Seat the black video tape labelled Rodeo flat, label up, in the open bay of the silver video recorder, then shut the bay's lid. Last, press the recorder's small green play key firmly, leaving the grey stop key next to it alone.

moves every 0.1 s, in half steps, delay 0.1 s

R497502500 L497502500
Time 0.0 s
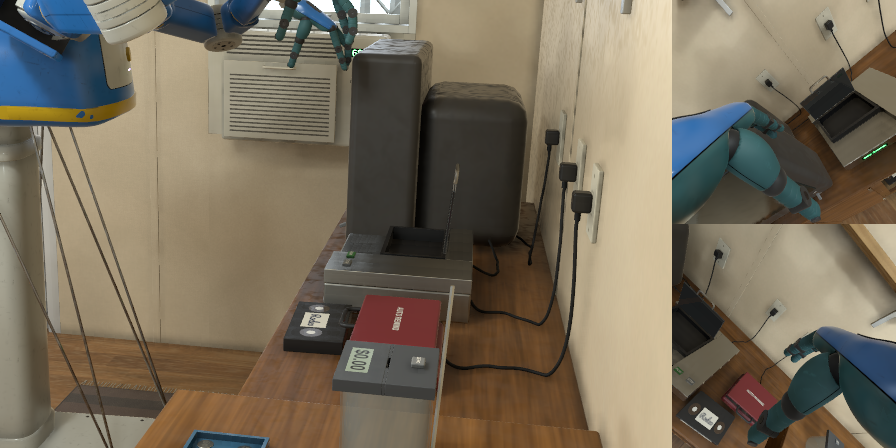C516 R492526641500600500600500493096t515488623i521606624m504606625e426514579 L492549755500600500400500507096t515512623i521394624m504394625e429537823

B503496500
B512486500
B522474500
R507508482 B529465500
B532463501
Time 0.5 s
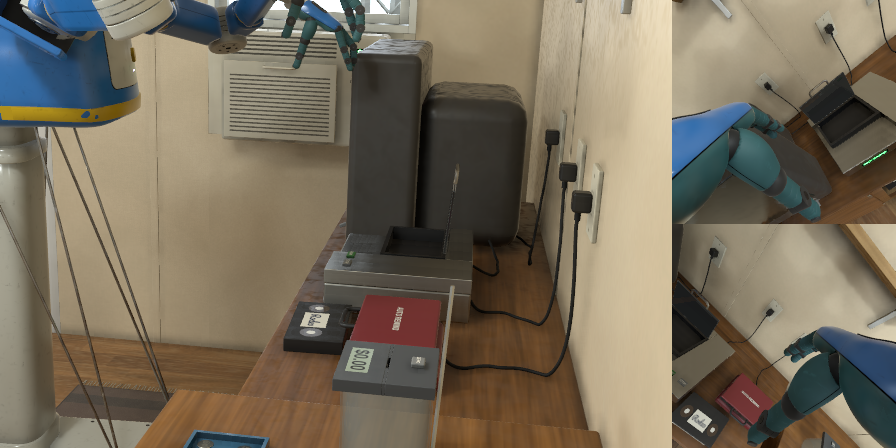C516 R499525633500600499600500493096t515488623i521606624m504606625e433514568 L499549747500600499400500507096t515512623i521394624m504394625e437537812

B529467501
L495498496 B521476500
B509489500
hold
hold
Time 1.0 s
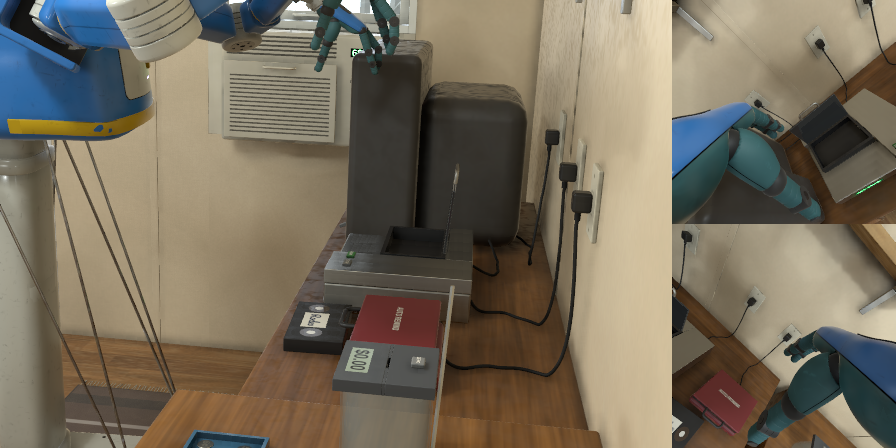C516 R507527614500600502600500493096t515488623i521606624m504606625e443514558 L507547728500600502400500507096t515512623i521394624m504394625e444537802

hold
hold
hold
hold
hold
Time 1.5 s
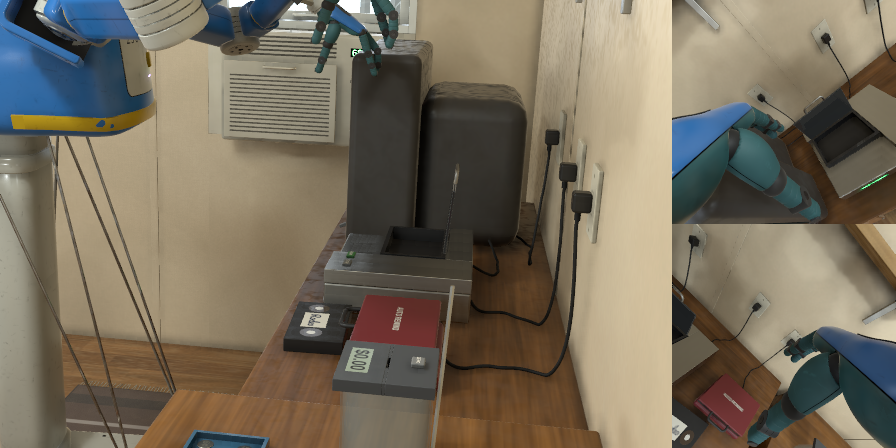C516 R508526621500600499600500493096t515488623i521606624m504606625e445514560 L508549735500600499400500507096t515512623i521394624m504394625e443537803

hold
hold
hold
Lt500501500i500499500
R504504501 Lt500506498i500493497m500496498
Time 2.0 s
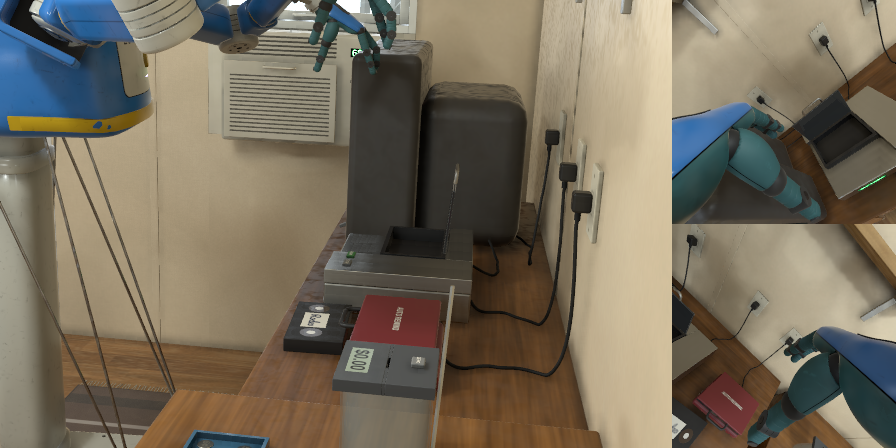C516 R508526620500600500600500493096t515488623i521606624m504606625e444514560 L507549735500600500400500507096t515512623i521394624m504394625e443537803

L500502497t500514493i500485492m500489494
Lt502520487i500481487m500483488
Lt503519486i500482486m500483487
Lt500512489i500488489m500489491
Lt500506494i500493492m500491493
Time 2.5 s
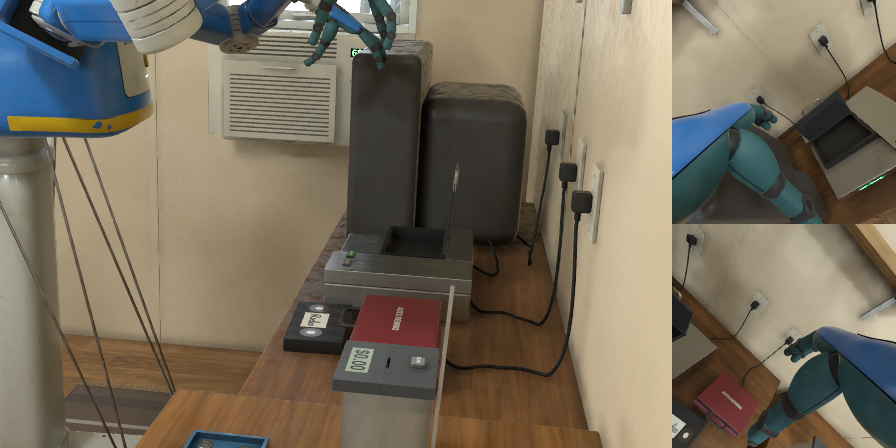C516 R507526619500600500600500493096t515488623i521606624m504606625e444514559 L506548733500600500400500507096t517533610i521375612m504376613e443537803

Lt497502497
Lt499500499
L500512487t499493507i500511510m500512510
L498528456t500488510m500512510
L496544431i500511509m500512510
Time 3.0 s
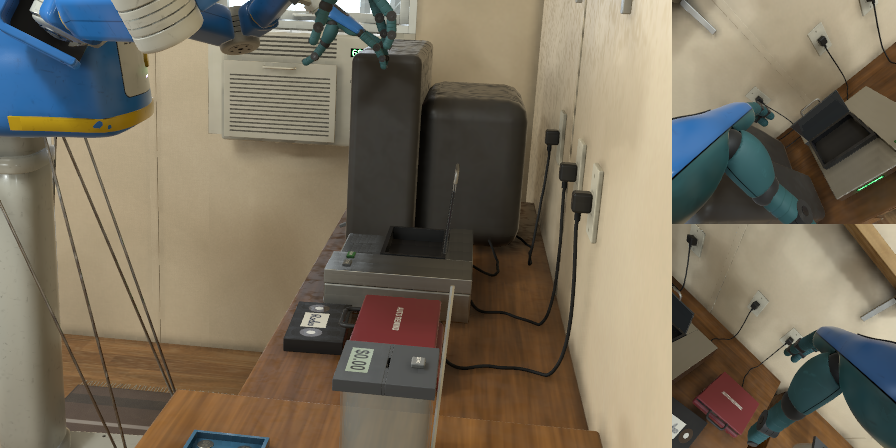C516 R507526620500600500600500493096t515488623i521606624m504606625e444514559 L506550731500600500400500507096t515533610i521375611m504375613e444538802

L495558417500502500500t500491506i500507505m500506504
L495566414t500494503i500506504m500506503
R503502503 L495570411t500496502i500506503m500505502
L493568413t500496502i500504502m500504502
L492568411t500499501i500503501m500501500
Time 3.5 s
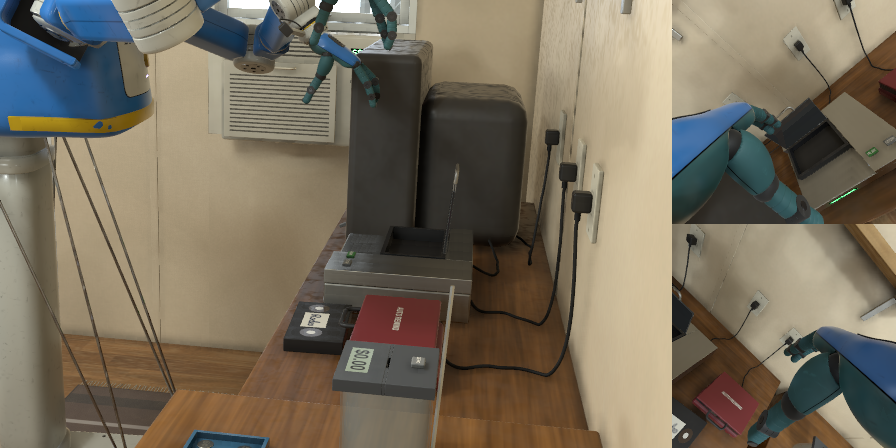C516 R507526619500600500600500493096t515488623i521606624m504606625e444514559 L504565708500600500400500507096t515521618i521387620m504387621e456547789

L493566413t500495501i500509503m500505502
L493570413500502500500t500503499i500500501m500500501
L493568413t500496501i500502501m500501501
L493568413t500485504i500507502m500505501
L493568413t500499501i500498499m500499500
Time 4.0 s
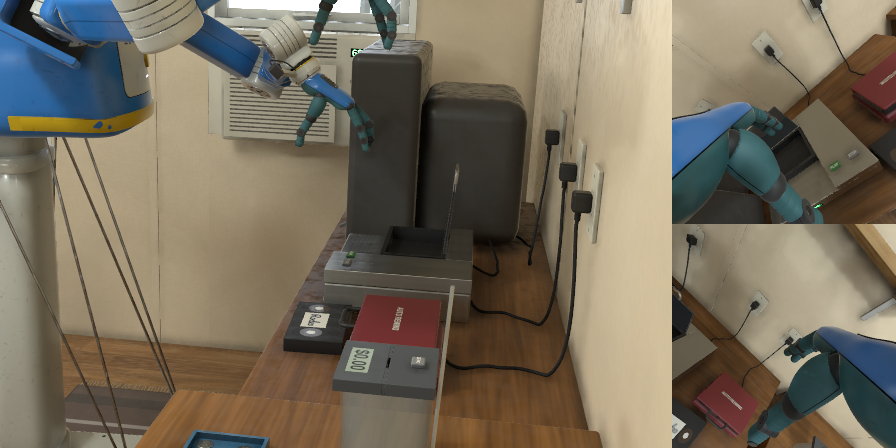C516 R507526619500600500600500493096t515488623i521606624m504606625e444514559 L501584682500600501400500508096t515515620i521393623m504390623e465561766

L495568414498502499500e519526411
L495566414m500496499e513522411
L495568411e509522407
L493570413
L495572417497502500500
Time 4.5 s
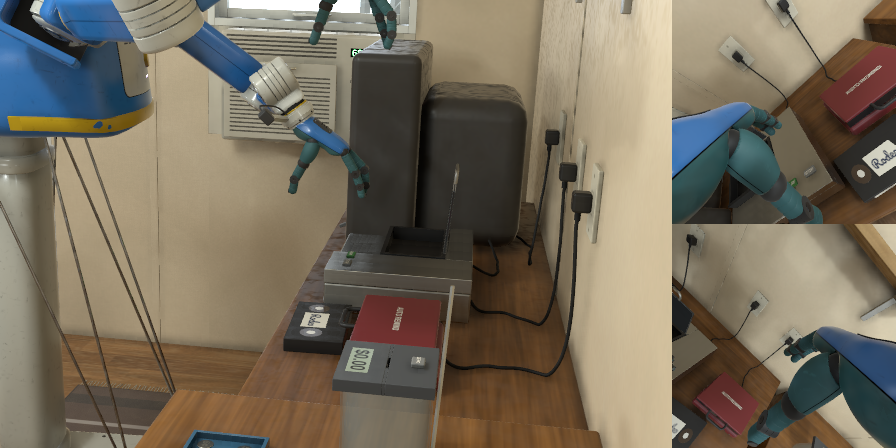C516 R507526619500600500600500493096t515488623i521606624m504606625e444514559 L499602658500600501400500509096t515518620i521389621m504388622e467567745

L494578424
L495584435
L497592448e482518432
L499598462e480516443
L500594476
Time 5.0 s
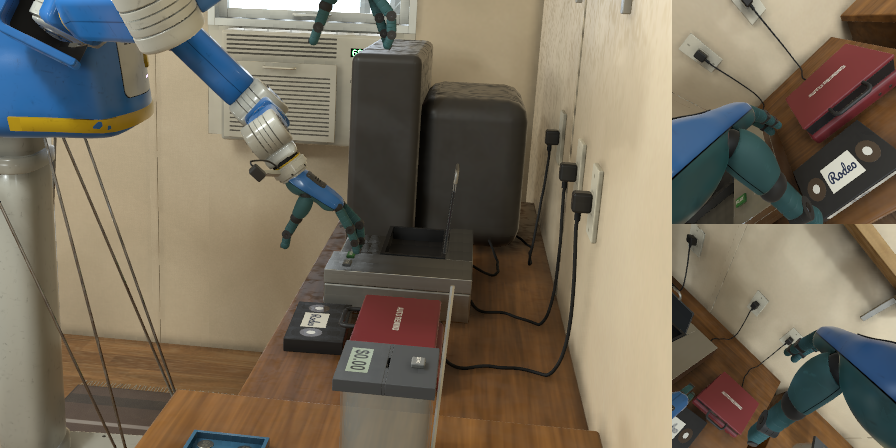C516 R507526619500600500600500493096t515488623i521606624m504606625e444514560 L498624641500600500400500510096t515518620i521389621m504388622e462573729

L501582490
L501560498
L502530504500500500500
hold
L503502503
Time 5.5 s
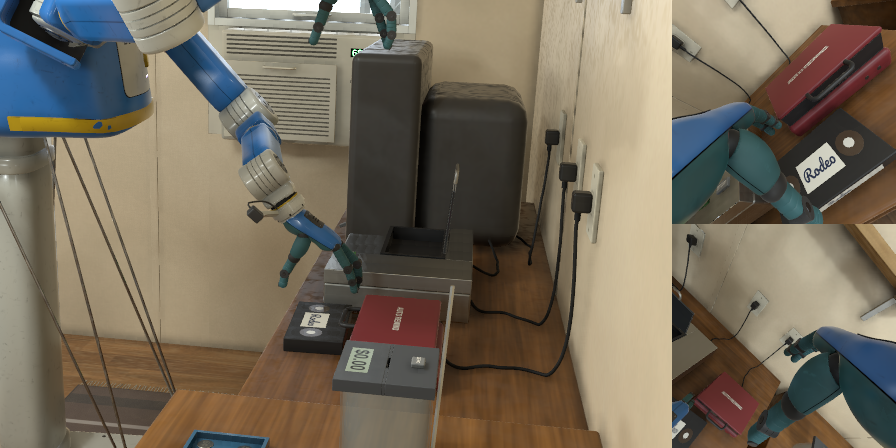C516 R507526619500600500600500493096t515488623i521606624m504606625e444514560 L497636639500600500400500510096t515518620i521389621m504388622e458577725

hold
L502514501
L504538501
L504556501
L502562501
L502558501
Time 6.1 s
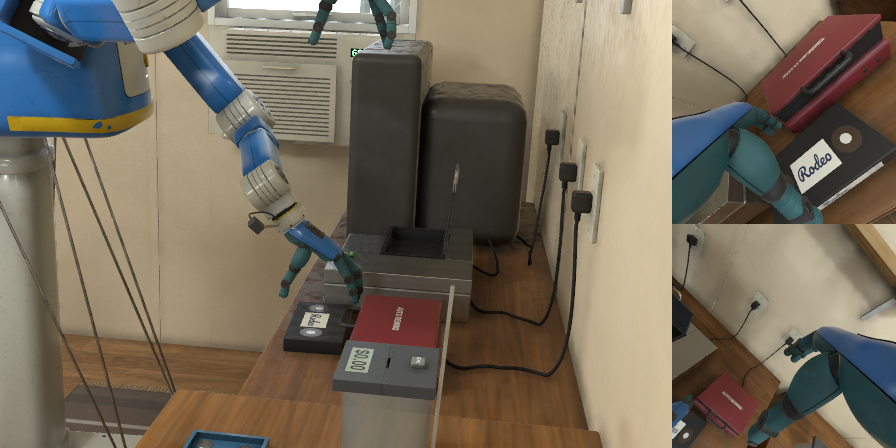C516 R507526619500600500600500493096t515488623i521606624m504606625e444514560 L498643639500600500400500510096t515518620i521389621m504388622e456578724

L502544501e491502477
L502530504e497498482
L502514501
L502506501
hold
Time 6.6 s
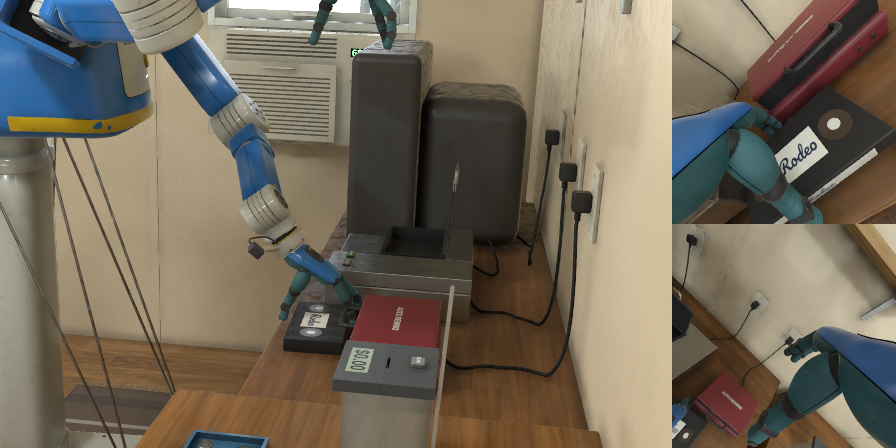C516 R507526619500600500600500493096t515488623i521606624m504606625e444514560 L498652639500600500400500510096t515518620i521389621m504388622e454579721

hold
hold
hold
L503506503
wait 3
Lt500489504i500510504m500511503
Lt500487504i500512504m500512503
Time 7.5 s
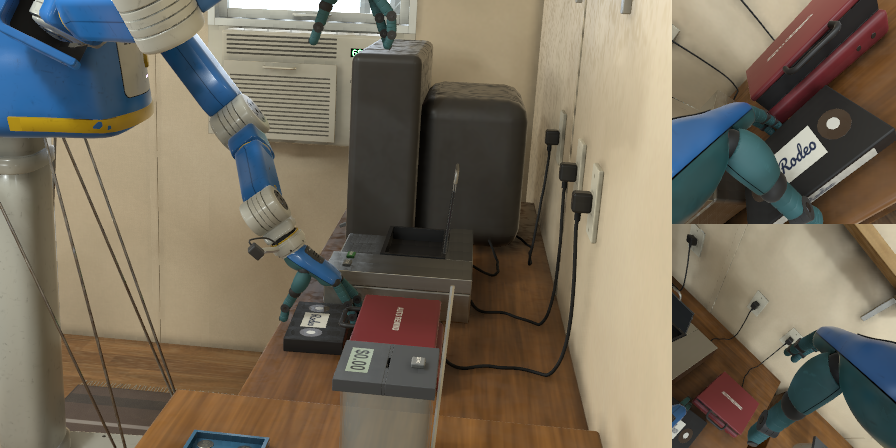C516 R507526619500600500600500493096t515488623i521606624m504606625e445514560 L498653639500600500400500510096t515518620i521389621m504388622e454579721

Li500511504m500511503
Lt500502499i500497499m500502501
Lt500496501i500501501m500505501
Lt500485503i500509502m500508501
L502504501499500502500t500475504i499516504m500511501
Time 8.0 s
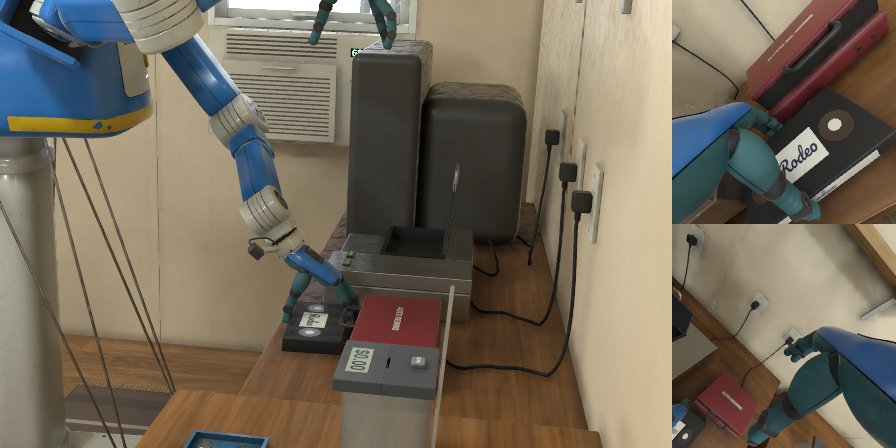C516 R507526619500600500600500493096t515488623i521606624m504606625e445514560 L498653639500600500400500510096t515512622i521394624m504396625e454579721

Lm500511501
Lt501473504i500516504m500514500
L502504501i500516504
L499494502
L490474502
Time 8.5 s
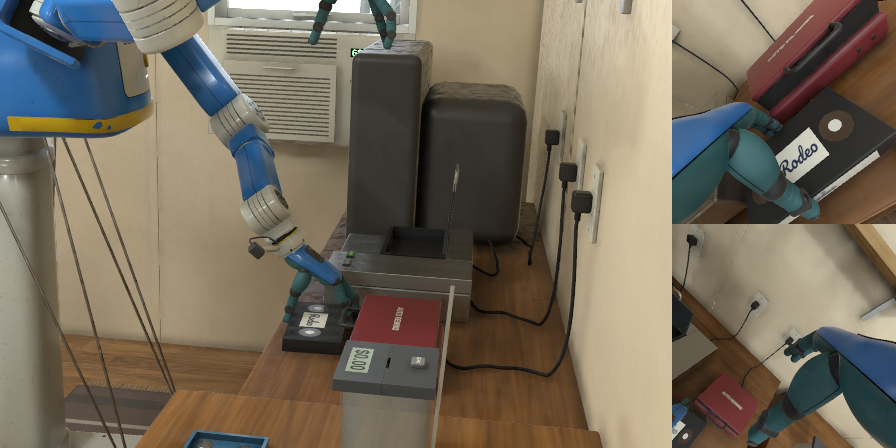C516 R507526619500600500600500493096t515488623i521606624m504606625e444514560 L498652639500600500400500510096t515511623i521396625m504398625e454579721

L486448504
L486428504
L490412505e523480507
L496406507e527474505
L510410519e529474512
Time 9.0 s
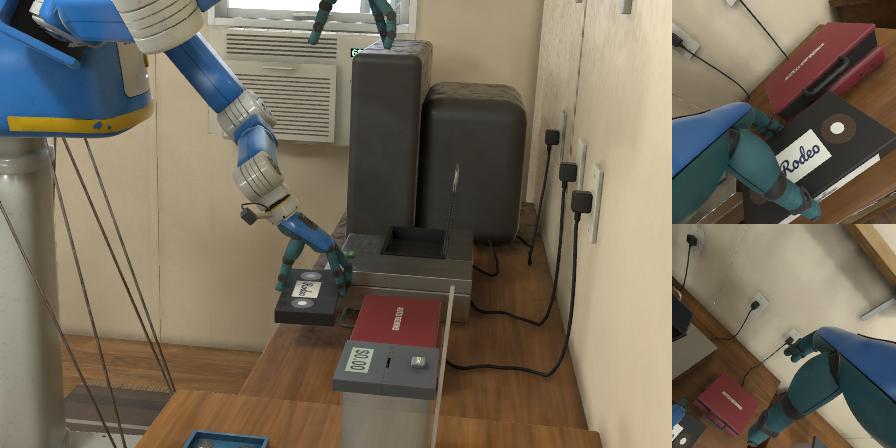C516 R507526619500600500600500493096t515488623i521606624m504606625e444514560 L494632640500600499400500510096t515512623i521396625m504398625e459576728

L529424540501502496500e529476528
L549446563499502492500e526476546
L564474579498502490500e519478558
L572492585498502490500e512480560
L572500588499502492500e507480559
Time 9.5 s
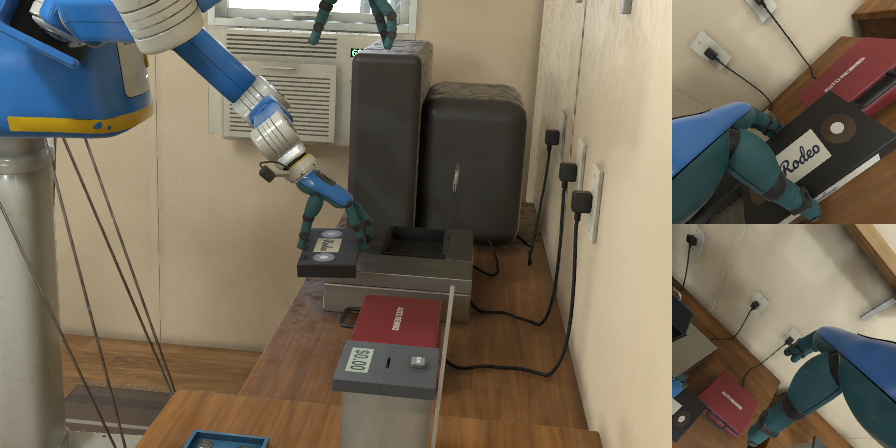C516 R507526619500600500600500493096t515488623i521606624m504606625e445514560 L505620653506600499401506511096t515512623i521396625m504398625e463572740

L569502586499502492500e504480556
L569502586499502489500e503480555
L569502586498502487500e500480555
L566502586498502487500e495480551
L561506589499502489500e491480550
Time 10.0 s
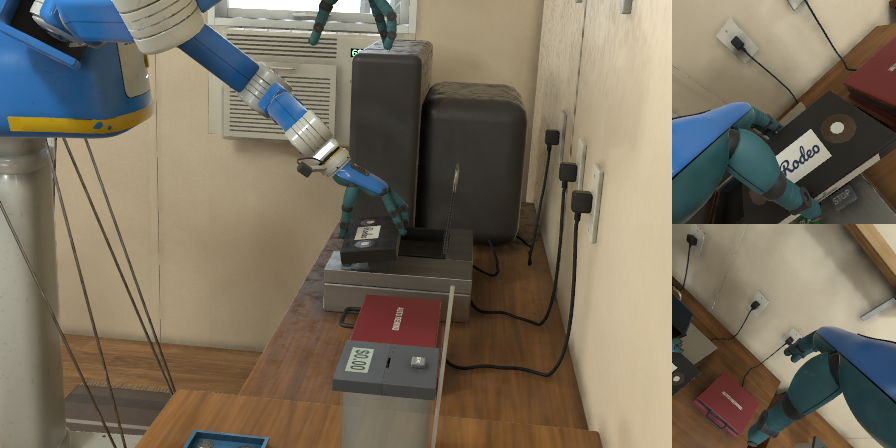C516 R507526619500600500600500493096t515488623i521606624m504606625e444514559 L526620678517598497402517513096t515512623i521396625m504398625e463566762

L555508589499502492500t500471504i499515504m501512501e491480547
L549510590e491480545
L546512590500500497500e490478542
L541514588498500499500e491478538
L537516589e490478536
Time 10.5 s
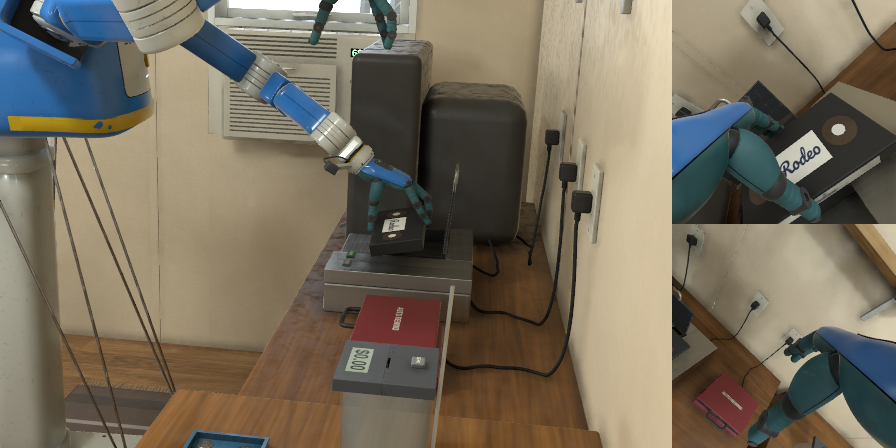C516 R507526619500600500600500493096t515488623i521606624m504606625e444514559 L539622702521598497403522514096t515512623i521397625m504399625e459560776

L532516583e490480531
L524516573e492484525
L515512550
L508508525
hold
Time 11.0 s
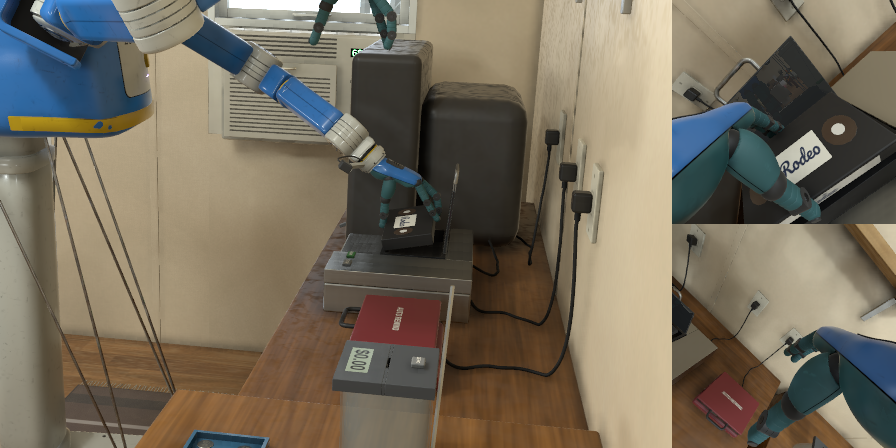C516 R507526620500600500600500493096t515488623i521606624m504606625e444514559 L544625717521598496403522514096t515512623i521397625m504399626e457557782

hold
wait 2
L503504503i499514503m501511500
hold
L503504500
hold
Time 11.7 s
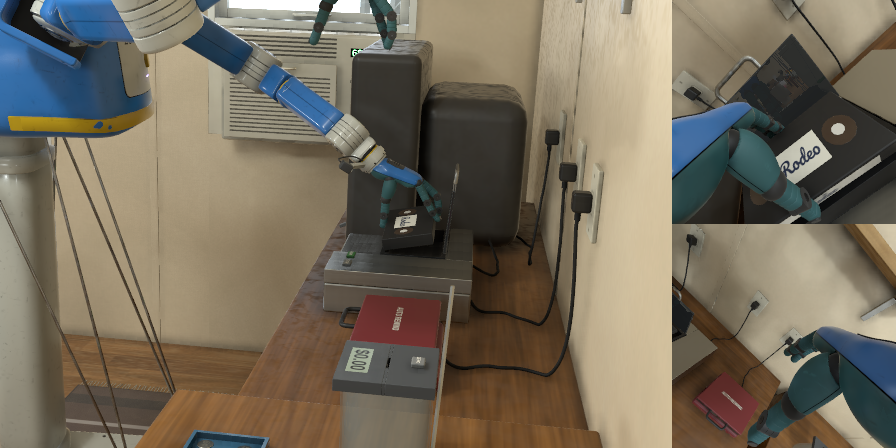C516 R507526619500600500600500493096t515488623i521606624m504606625e444514559 L544625717521598496403522514096t515513623i521397625m504399626e457557782

hold
hold
L506504502497500500500
L510506503493502499500
L510508503490502499500
L510508503490502499500
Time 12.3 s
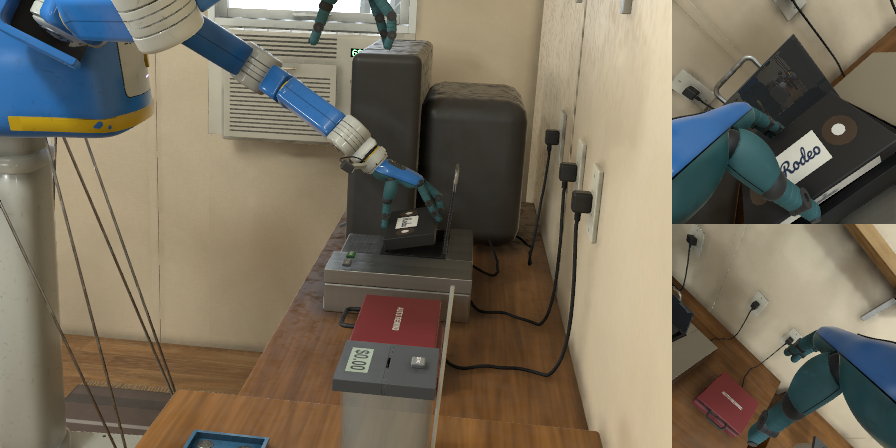C516 R507526619500600500600500493096t515488623i521606624m504606625e444514559 L545626717522597492404523514096t515513623i521397625m504399625e456557782

L509510502493502499500
L507510501
L506512500
L504514501
L502514501499500502500t502469504i498513503
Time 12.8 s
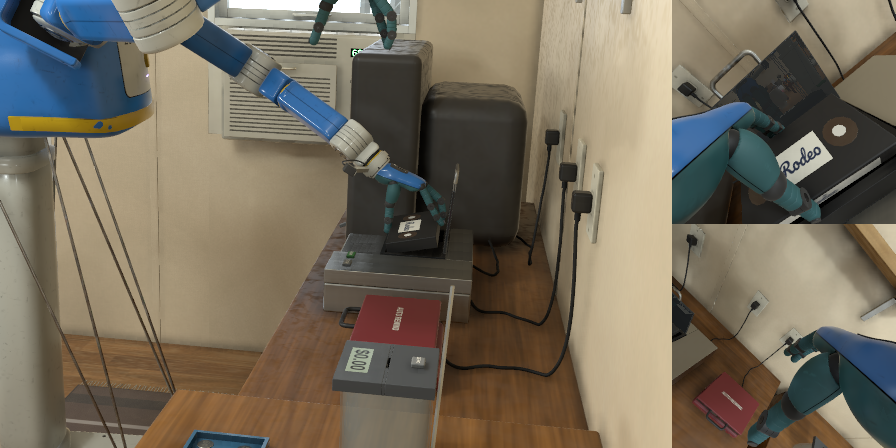C516 R507526619500600500600500493096t515488623i521606624m504606625e444514559 L546628717522597489404523514096t515513623i521397625m504399625e456559781

L503512503
L503512503
L503514503500500503500
L502514501
L502514501
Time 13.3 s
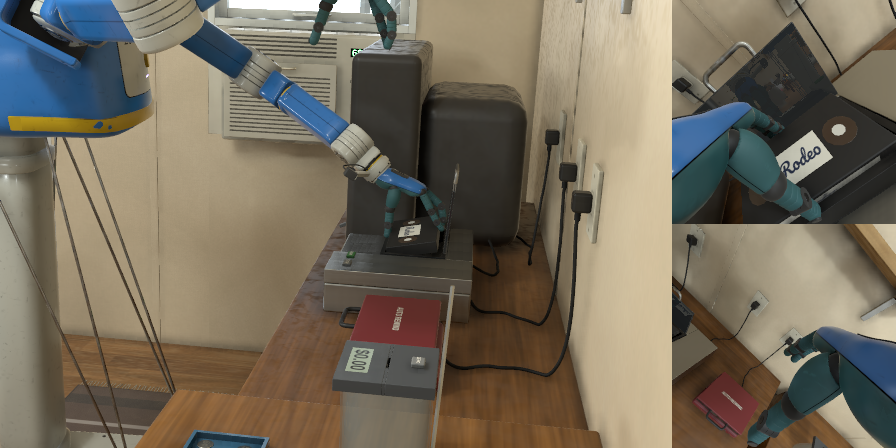C516 R507526619500600500600500493096t515488623i521606624m504606625e444514559 L547630717520597489403522514096t515513623i521397625m504399625e457559780

L503502503
L502502501
hold
L503504500
hold
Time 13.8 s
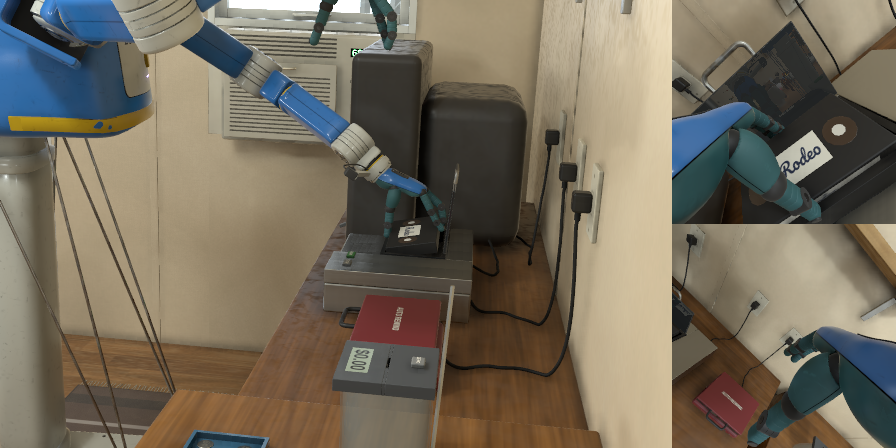C516 R508526619500600500600500493096t515488623i521606624m504606625e444514559 L547630717520597489403521514096t515513623i521397625m504399625e457559780

hold
R503502503 Lt501475504i499510503m501508500
L500506500t500491502i500503501m500503500
Lt500501500i500499500m500499500
L497504500t500503499i500497499m500497500
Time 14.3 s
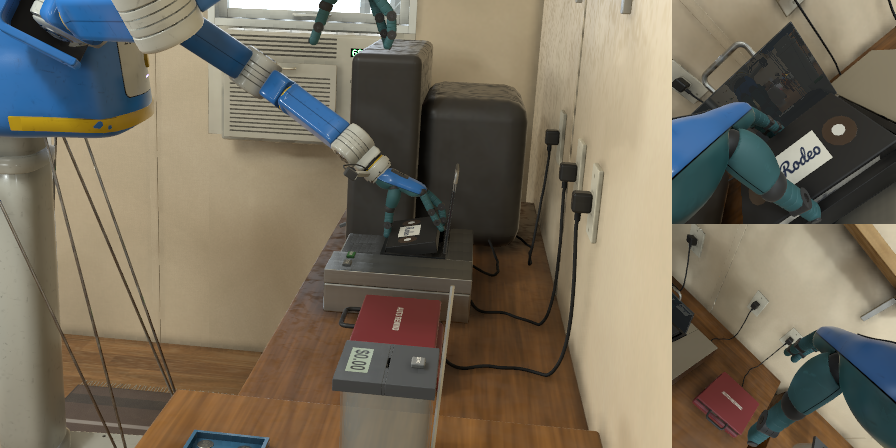C516 R507526619500600500600500493096t515488623i521606624m504606625e444514559 L546630717520597489403522514096t515513622i521396625m504398625e457559780

L495504503t501504499i500495498m500495500
L495504503t501506497i500494497m500493498
L499504504t500503498i500496498
Lt500500499
Lt500497501
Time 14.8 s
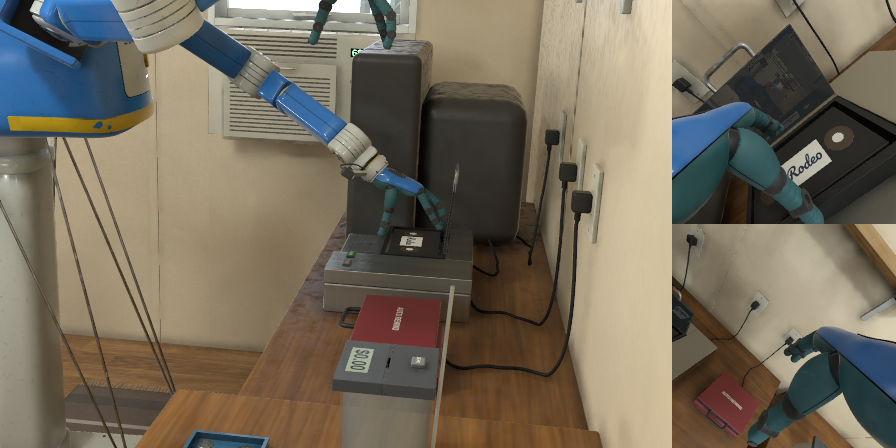C516 R507526619500600500600500493096t515488623i521606624m504606625e444514559 L545630717520597489403522514096t515519620i521394624m504391624e456560781

hold
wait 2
L503504503
hold
hold
L503504503
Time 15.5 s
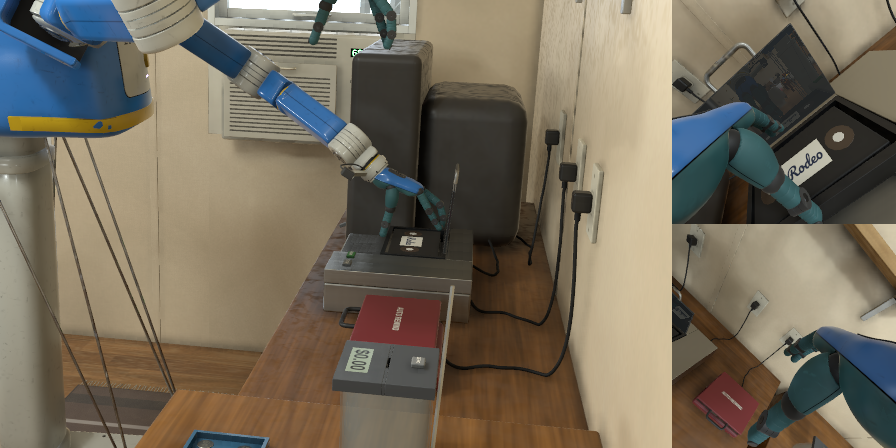C516 R507526619500600500600500493096t515488623i521606624m504606625e444514559 L545630717520597489403522514096t515516621i521395624m504390623e456560781

hold
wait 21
L497474503t500494502i501500500m500502501
L493440502t500481503i500513501m500512502
L500414500503500505500
L508404494506500511500t500492501i500511500m500510501
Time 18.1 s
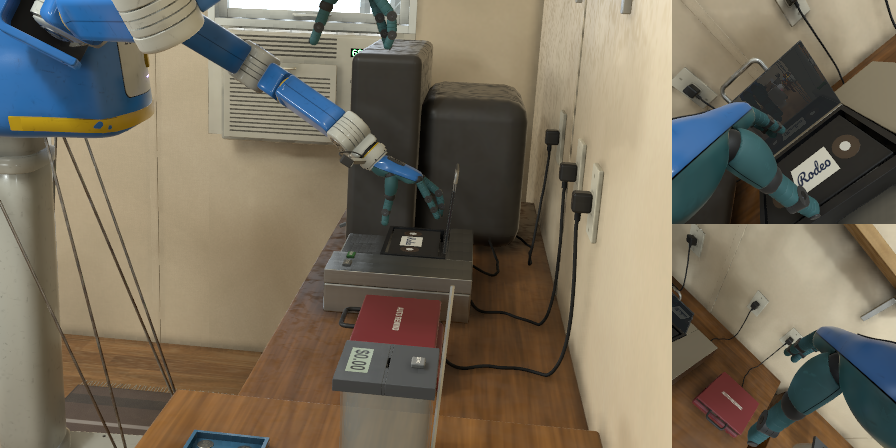C516 R507526620500600500600500493096t515488623i521606624m504606625e444514559 L544619717519598490403521514084t515501624i521406626m504399625e456553785

L518398489508498515500t500511498i500509499m500512500e547418498
L523400486510498516500t500512499i500511500m500512500
L533400486511500515500t500503500i500512500m500512500
L541412486510500513500t500495501i500512500m500512500
L561430487505500510500t500485501i500510500m500512500
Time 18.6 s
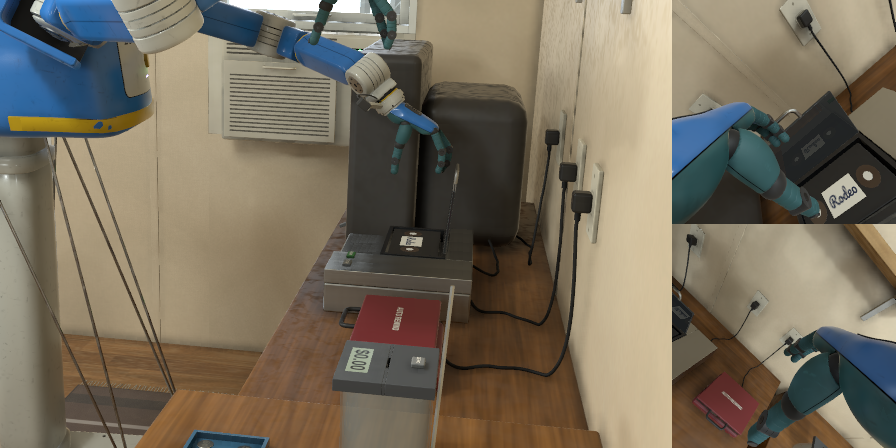C516 R507526619500600500600500493096t515488623i521606624m504606625e444514559 L549594714508600498401509515076t515508624i521419625m504414625e465538784

L576456489t500487500i500505500m500512500
L573500492t500489500i500503500m500505500
L558540494t500489500m500504500
L534566497t500488500
L513570500t500488500
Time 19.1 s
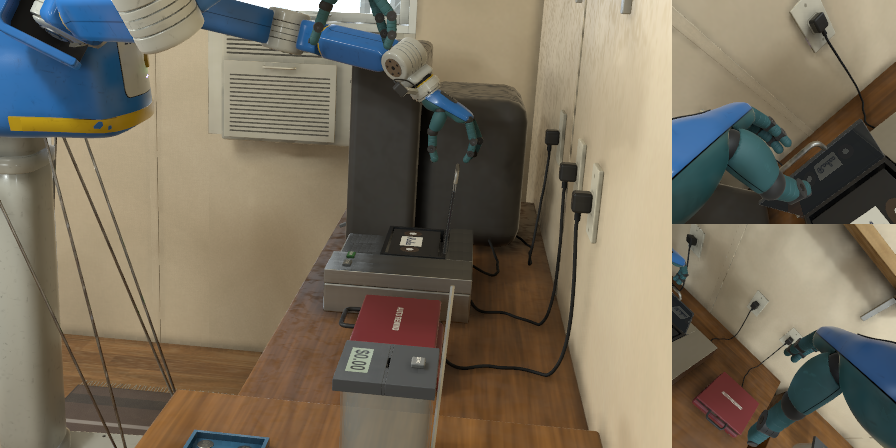C516 R508526619500600500600500493096t515488623i521606624m504606625e444514559 L565593711505600499401505515045t515488625i521427625m504427625e475536769

L502568504t500498500i500502500m500502500e502520486
L499558504t500492499i500507499m500504499
L499536502t500497500i500501500m500501500
Lt500488498i500505499m500502499
Lt500499500i500496500m500498500
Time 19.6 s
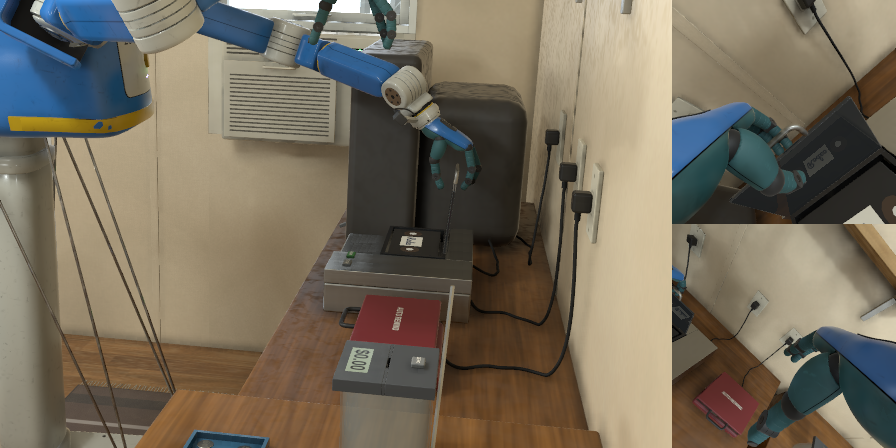C516 R507526620500600500600500493096t515488623i521606624m504606625e444514559 L565603711505600499401505515033t516479624i521431625m504430625e474541767

L503504503
L500504503i500496501
L492504503
L479502506
L464502508498500499500
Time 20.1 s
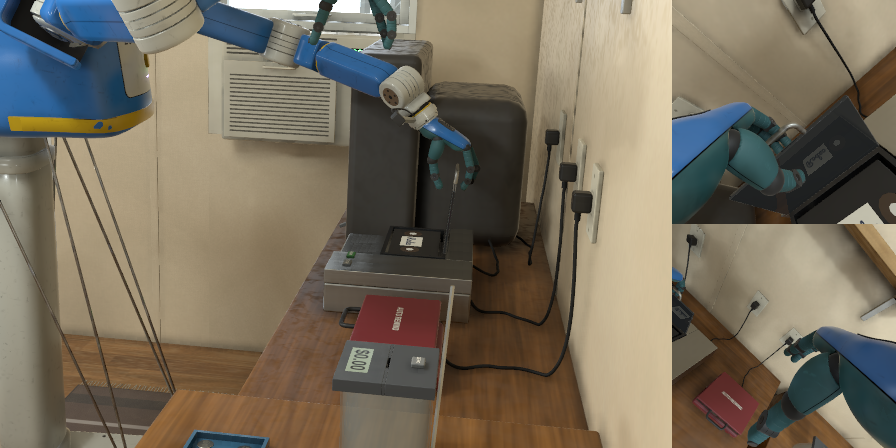C516 R507526619500600500600500493096t515488623i521606624m504606625e444514559 L562603711505600499401506515035t515478624i521428626m504428625e473541770

L451504511500500497500
L438510510500500497500
L431516512498500496500
L429528512498500493500
L431540512498500487500
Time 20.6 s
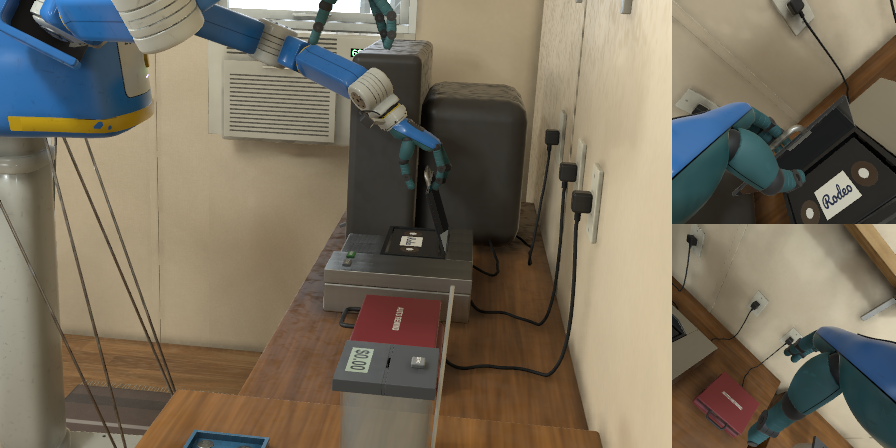C516 R507526619500600500600500493096t515488623i521606624m504606625e444514559 L545606714510599498402511515035t515478624i521428626m504428625e463544783

L438552510497500479500e451540532
L445560508496500470500e445554524
L457568508495500466500e441568513
L469568505493500468500
L480562504495500472500
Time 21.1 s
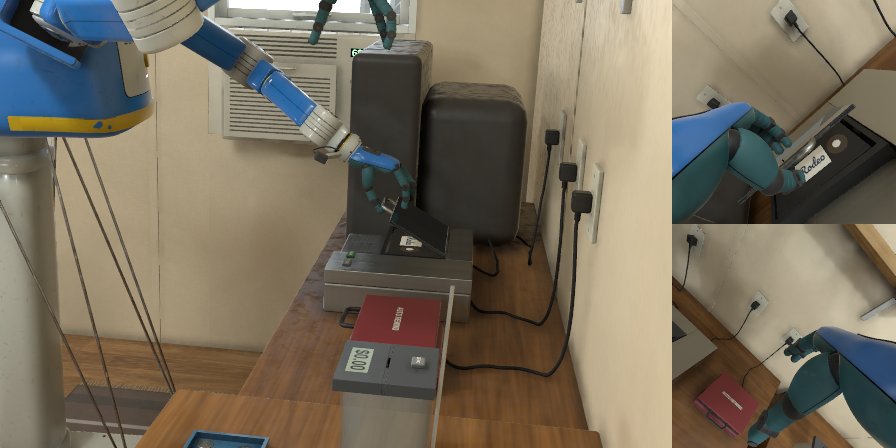C516 R507526619500600500600500493096t515488623i521606624m504606625e444514559 L533619716533594495407533514035t515478624i521428626m504428625e451555789

L487560502497500473500
L493552502498500477500
L496544502497500482500
L500534503497500485500
L502530501498500487500
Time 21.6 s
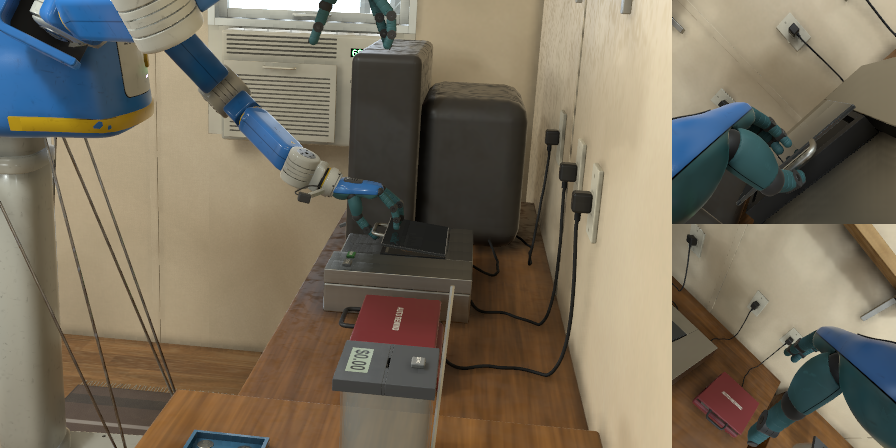C516 R507526619500600500600500493096t515488623i521606624m504606625e444514559 L531631716551586492415552512036t515479624i521428626m504428625e438571785

L503524503499500489500
L503520503t499500500
L503512503500500497500
L502508501
hold
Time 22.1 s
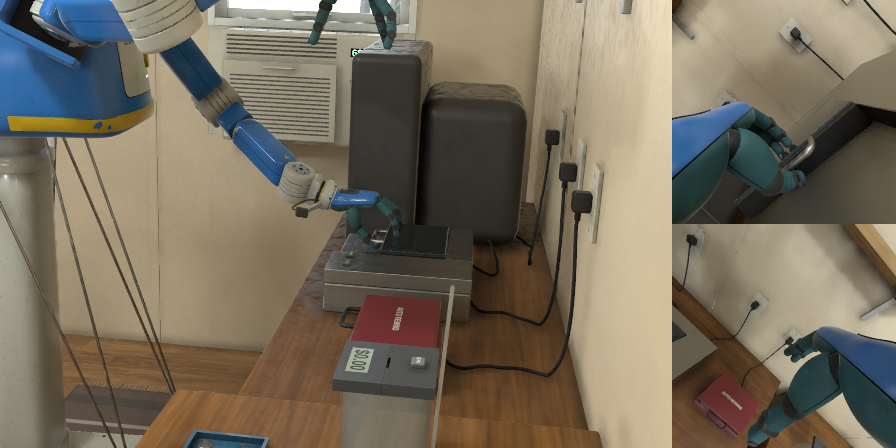C516 R507526619500600500600500493096t515488623i521606624m504606625e444514559 L531635716557582492419557512036t515479624i521428626m504428625e434577782

hold
L482498503e494492513
L462488504m500500501e486486525
L459474499501500508500
L465460486501500517500
L476460458503500524500
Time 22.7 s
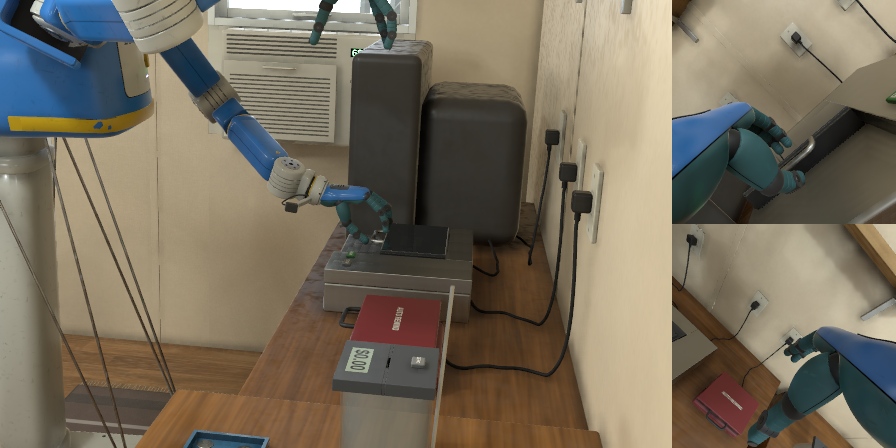C516 R507526620500600500600500493096t515488623i521606624m504606625e444514559 L523630716554584492417554512036t515479624i521428626m504427626e433572788

L486466433505500528500m500500499
L496478412505500528500e570494452
L501490406503500527500e572502435
L503498408503500524500e564510426
L501506416503500524500
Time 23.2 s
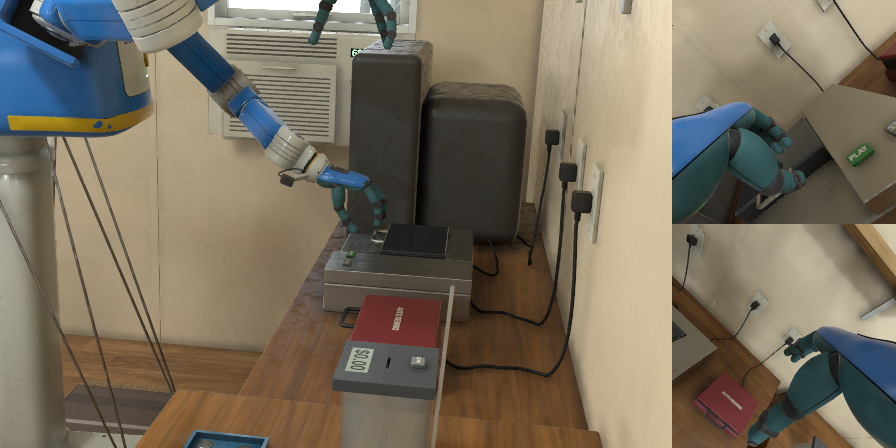C516 R507526619500600500600500493096t515488623i521606624m504606625e444514559 L519624698534594495407535513036t515479624i521428626m504428625e445571780

L500520439
L500532463
L500526484
hold
hold
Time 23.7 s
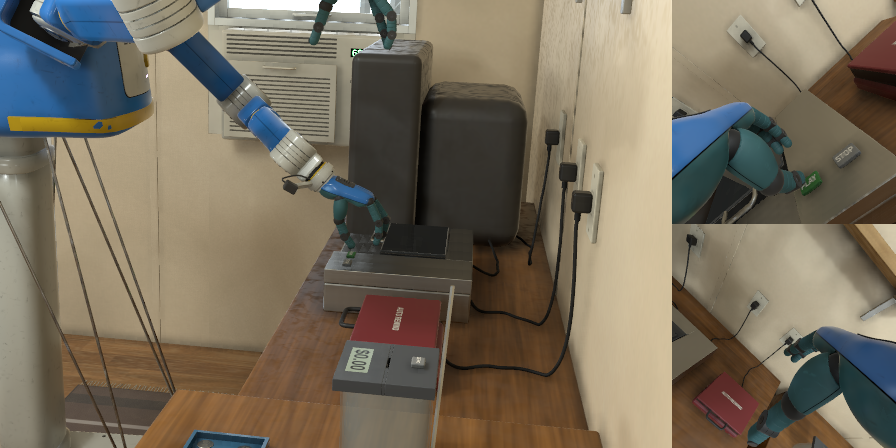C516 R507526619500600500600500493096t515488623i521606624m504606625e444514559 L518628683524597497404525514036t515479624i521428626m504428625e451575767

L503504503
hold
L502508501
L502512501500502503500
L502516501
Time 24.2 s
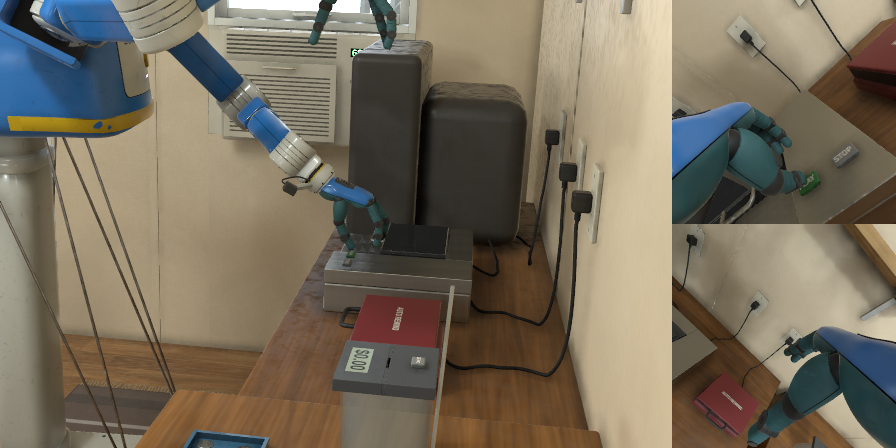C516 R507526619500600500600500493096t515488623i521606624m504606625e444514559 L518629683524597496404525514036t515479624i521428626m504428625e451575767

L503514503500500500500
L502514501
L502514501t501500500
L503516503
L503518503
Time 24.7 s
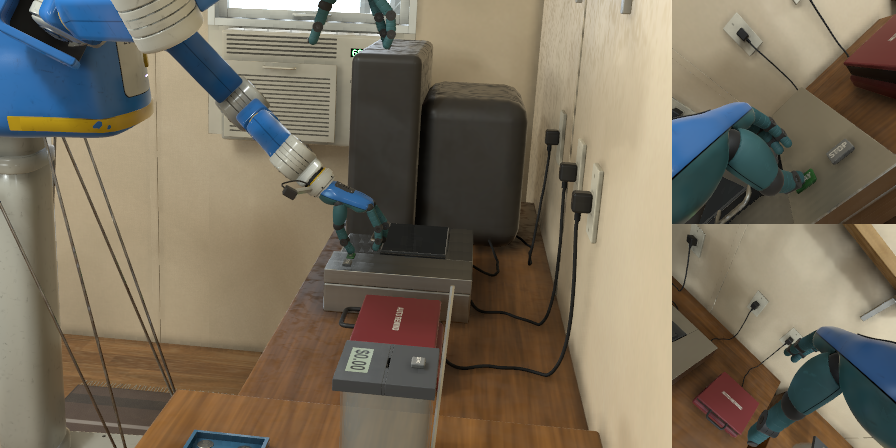C516 R507526619500600500600500493096t515488623i521606624m504606625e444514559 L518630683524597496404524514036t514479624i521428626m504428625e451576766

L503504503
hold
Lt502501501
hold
hold
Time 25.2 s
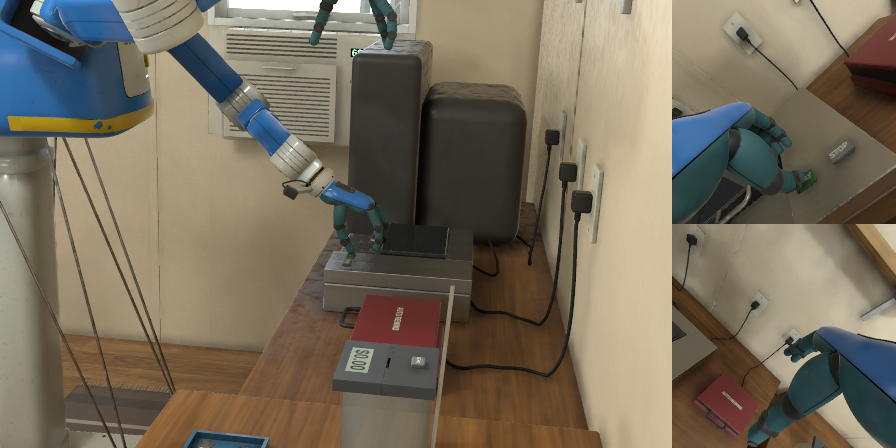C516 R508526619500600500600500493096t515488623i521606624m504606625e444514559 L518630683524597496404524514036t515479624i521428626m504428625e451576766

hold
L495484503500500503500t501513500i500489499m500490500
L486462504501500508500t501516500i500489500m500489501
L482442506502500513500
R502502504 L478434505502500513500t499504500m500496500e526472507
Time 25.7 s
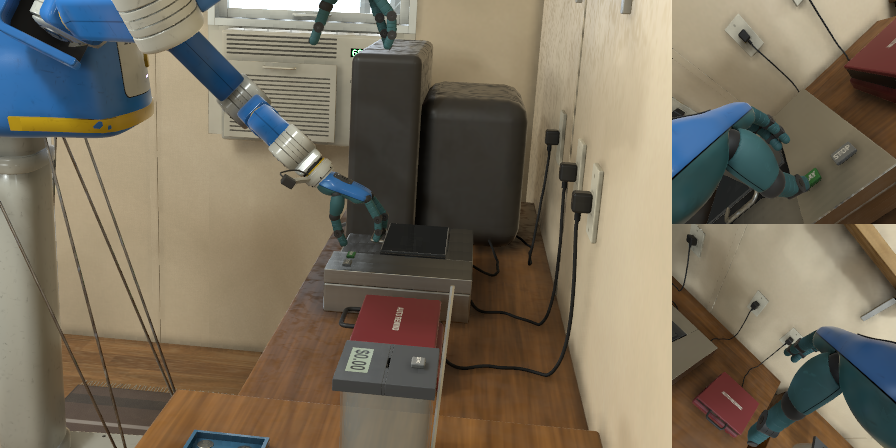C516 R507526619500600500600500493096t515488623i521606624m504606625e444514559 L516625684520598497403520514056t516489625i521419625m504419625e451574768

L476432506501500514500t499499500
L476434506503500515500
L482446506502500513500
L489462504501500508500
L495480503500500506500
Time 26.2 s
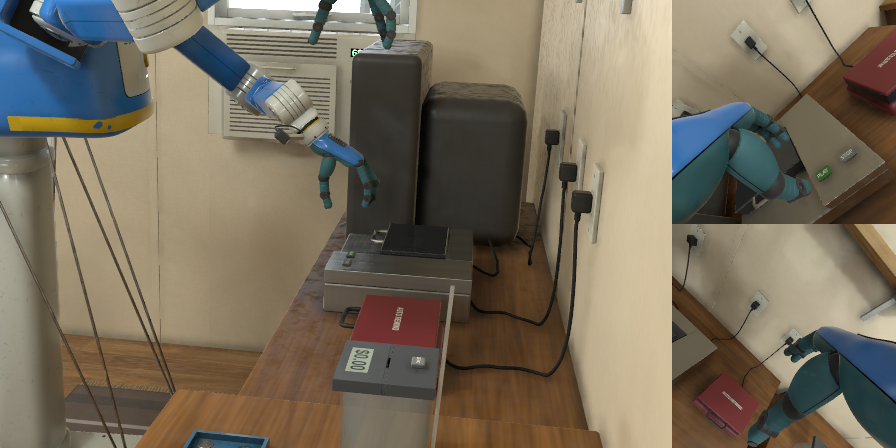C516 R507526620500600500600500493096t515488623i521606624m504606625e444514559 L509606685508600498401508515058t515490625i521417626m504416625e456567772

hold
hold
hold
hold
hold
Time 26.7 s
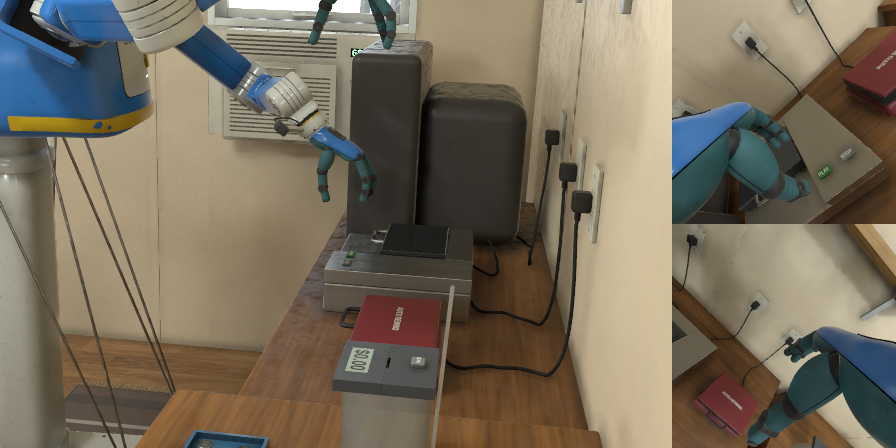C516 R507526620500600500600500493096t515488623i521606624m504606625e444514559 L508605685507600499401507515058t515490625i521417626m504416625e457567772

hold
hold
hold
hold
